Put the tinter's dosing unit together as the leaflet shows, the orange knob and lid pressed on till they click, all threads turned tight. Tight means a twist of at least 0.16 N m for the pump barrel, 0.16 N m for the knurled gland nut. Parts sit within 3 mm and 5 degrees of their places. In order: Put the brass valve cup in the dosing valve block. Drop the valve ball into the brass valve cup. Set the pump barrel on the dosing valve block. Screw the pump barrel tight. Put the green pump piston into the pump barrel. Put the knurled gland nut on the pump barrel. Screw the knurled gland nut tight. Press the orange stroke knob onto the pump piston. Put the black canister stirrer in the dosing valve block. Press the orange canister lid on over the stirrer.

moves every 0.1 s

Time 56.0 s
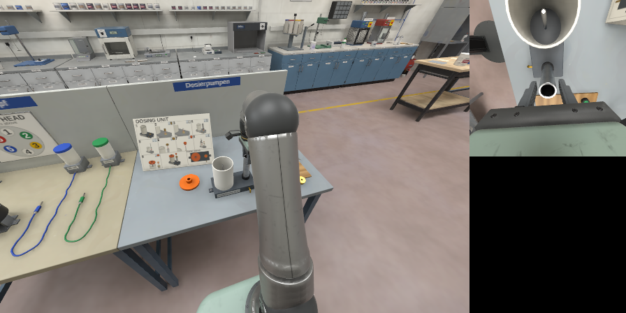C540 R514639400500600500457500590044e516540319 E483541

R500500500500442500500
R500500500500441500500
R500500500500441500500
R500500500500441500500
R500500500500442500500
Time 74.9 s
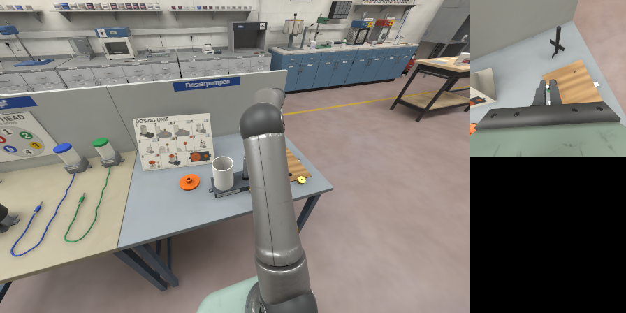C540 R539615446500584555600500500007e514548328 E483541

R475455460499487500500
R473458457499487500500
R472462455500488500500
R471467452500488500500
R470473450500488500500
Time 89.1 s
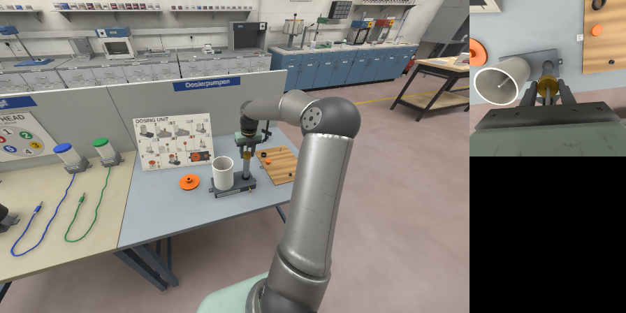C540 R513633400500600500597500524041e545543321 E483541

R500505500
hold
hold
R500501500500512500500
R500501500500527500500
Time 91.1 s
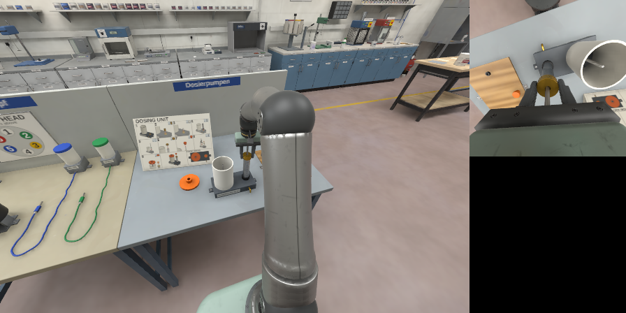C540 R514635400500600501400500500041e522539318 E483541

R500501499500559501500
R499501500500559501500
R499501500500558501500
R499501500500559501500
R499501500500559501500
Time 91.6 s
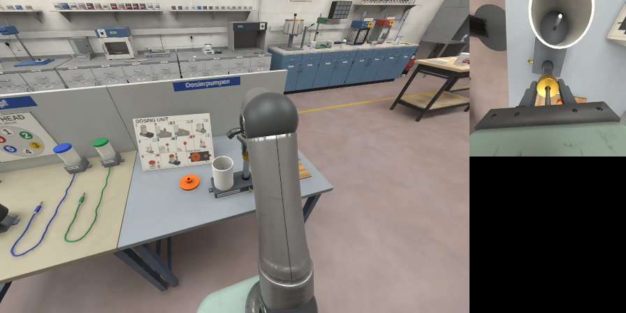C540 R514635400500600500457500590041e515539317 E483541

R499501500500558501500
R499501500500558501500
R499501500500559500500
R499501500500559500500
R499501500500558500500
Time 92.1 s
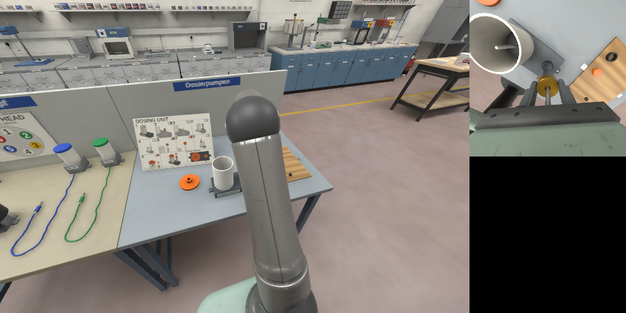C540 R514635400500600500562500578041e507541317 E483541

R499501500500558500500
R499501500500559500500
R499501500500556500500
R499501500500537500500
R500501500500518500511
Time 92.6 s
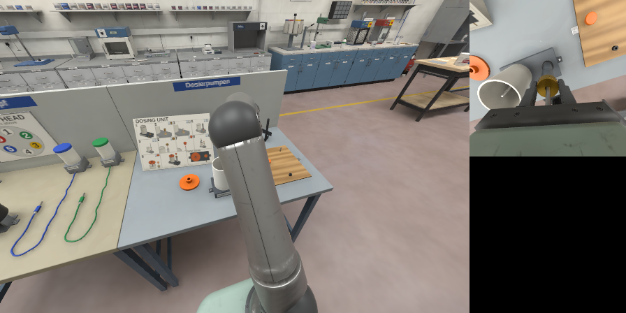C540 R513635400500600500600500501041e500543317 E483541

R500501500500507500500
R500501500
hold
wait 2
R500500500500487500500
R500500500500473500500
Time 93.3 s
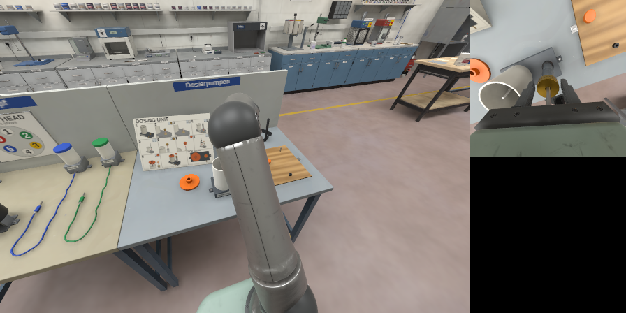C540 R513635400500600500600500500052e500543317 E483541

R500500500500459500500
R500500500500447500500
R500500500500442500500
R500500500500442500500
R500500500500442500500
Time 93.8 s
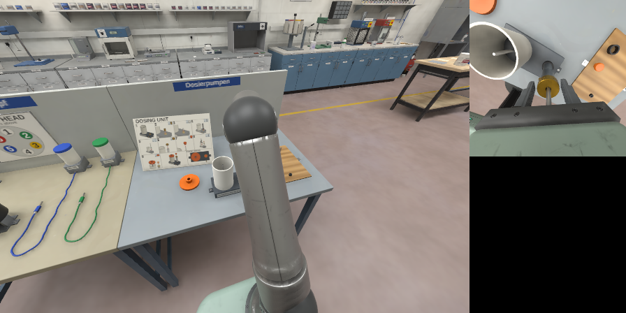C540 R513635400500600500562500578052e507541317 E483541

R500499500500441500500
R500499500500441500500
R500500500500442500500
R500500501500442500500
R500500501500441500500
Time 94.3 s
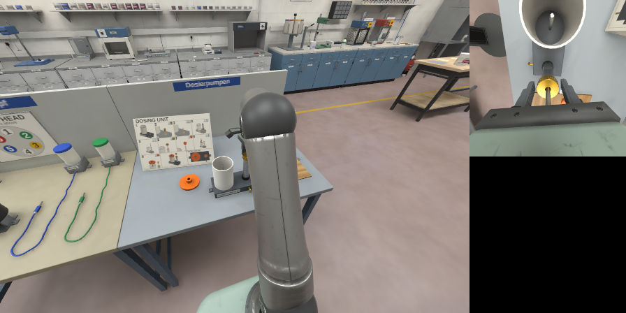C540 R513635400500600500447500585052e515539317 E483541

R500500500500441500500
R500500499500442500500
R500500500500442500500
R500500500500441500500
R500500500500441500500
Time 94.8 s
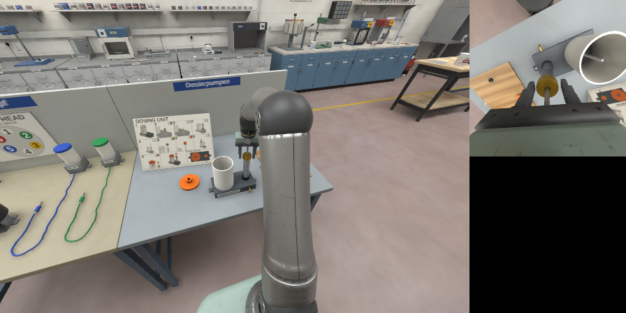C540 R513635400500600501401500490052e522539318 E483541

R500500500500442499500
R500500500500442499500
R500500500500441500500
R501500500500441500500
R500500500500441500500
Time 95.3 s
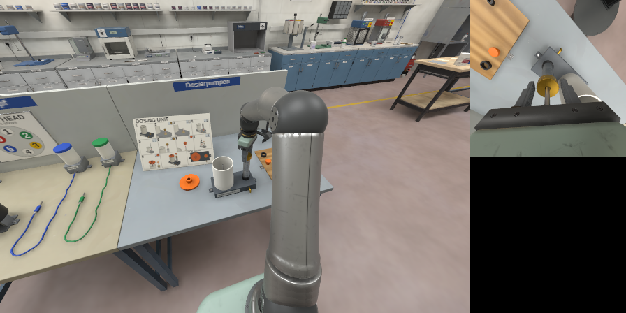C540 R513635400500600500466500406052e528539319 E483541

R499500500500442500500e517502503
R500500500500442500500
R501500500500441500500
R500500500500441500500
R500500500501442500500
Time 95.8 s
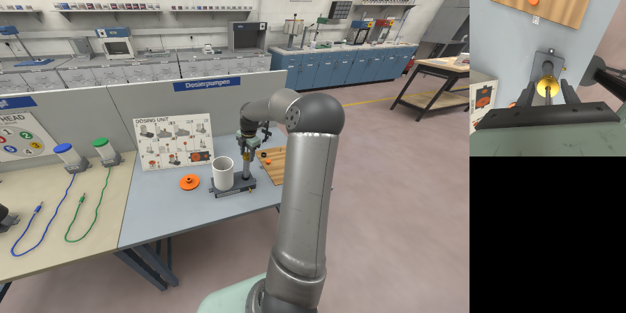C540 R513635400500600500570500428052e537541320 E483541

R500500500501442500500
R500500500500442500500
R500500500500445500500
R500500500500462500500
R500500500500482500460
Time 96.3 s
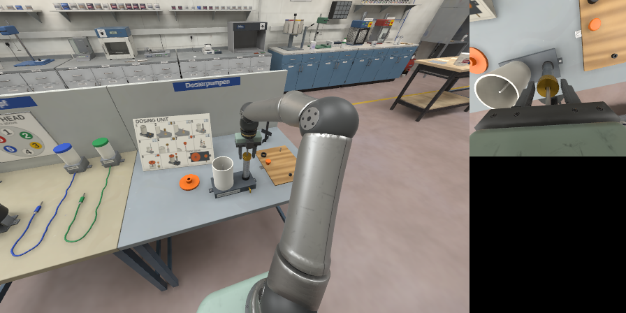C540 R513635400500600500598500518052e544543322 E483541

R500500501500494500460
R500500500500499500460
R500500500500500500490
R500500500500500500490
R500500500500500500490
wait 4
R500500500500513500500
